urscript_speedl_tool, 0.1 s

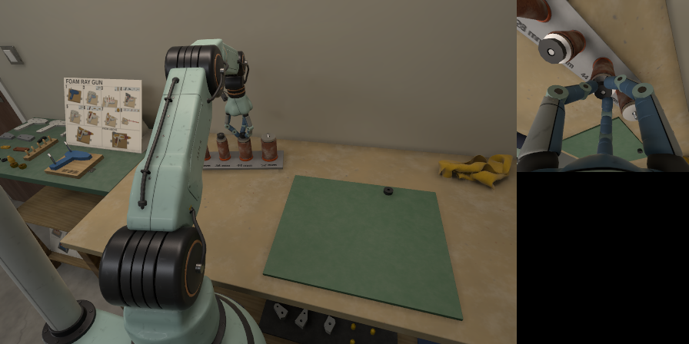R -108 543 920, 0 100 0, 99 0 15, 19, tips 0 -17 145, 17 1 145, -11 15 145. Base. Camera 664, -6 62 78, 100 9 0

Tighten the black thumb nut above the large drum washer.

speedl(in_tool([0.000, 0.000, 0.000, 0.01, -0.01, 1.22]), a=5)
rq_move(247)
set_thumb([0.010, 0.007, -0.004])
set_index([0.000, 0.000, 0.000])
set_middle([0.000, -0.019, 0.000])
set_base([0.000, 0.000, 0.00])
